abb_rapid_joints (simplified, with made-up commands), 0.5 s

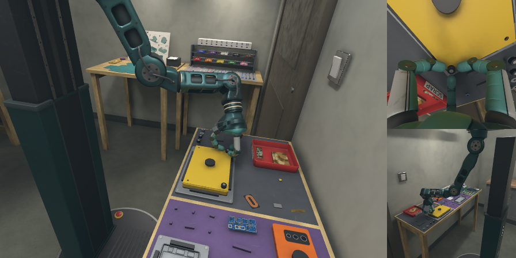R joints -23 17 70 -40 -86 -92, 474 93 871, -1 0 -100, -45 89 0, 25, tips 0 -21 137, 18 11 136, -18 10 136. Torso joints 829. Base. Camera 456 -562 1305, -15 87 -48, 98 20 6
MoveAbsJ [-23.3,17.4,70.2,-40.0,-86.2,-91.6], v10, fine, tool0;
g_MoveTo 25.2;
Set_thumb [0.0,-20.9,136.7];
Set_index [18.2,10.5,136.4];
Set_middle [-18.1,10.4,136.1];
Set_torso [828.5];
Set_base [0.0,0.0,0.0];

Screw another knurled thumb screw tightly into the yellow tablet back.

MoveAbsJ [-19.6,7.9,85.9,-26.0,-62.4,-137.4], v150, fine, tool0;
Set_thumb [0.0,-20.8,136.7];
Set_index [18.7,10.9,136.3];
Set_middle [-18.1,10.6,136.0];
